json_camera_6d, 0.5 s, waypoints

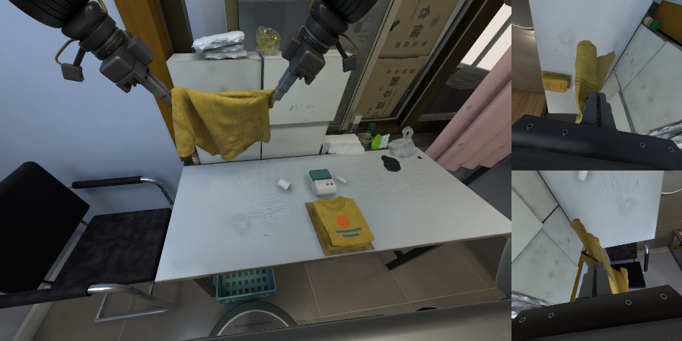R 56 -190 421, -46 46 76, -4 85 -53, 3. L -204 -169 401, 40 40 83, -24 -82 51, 4. Base. Camera 649, 0 -70 -71
{"right": {"position": [0.056, -0.190, 0.421], "rotation": [0.889, 0.271, 0.368, -0.036, 0.845, -0.533], "gripper": 0.003}, "left": {"position": [-0.204, -0.169, 0.401], "rotation": [-0.885, 0.403, 0.233, -0.240, -0.824, 0.514], "gripper": 0.004}, "base": [0.000, 0.000, 0.000]}

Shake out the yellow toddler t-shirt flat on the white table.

{"right": {"position": [0.062, -0.113, 0.426], "rotation": [0.888, 0.272, 0.370, -0.035, 0.844, -0.536], "gripper": 0.002}, "left": {"position": [-0.200, -0.092, 0.406], "rotation": [-0.885, 0.402, 0.235, -0.237, -0.823, 0.516], "gripper": 0.002}, "base": [0.000, 0.000, 0.000]}
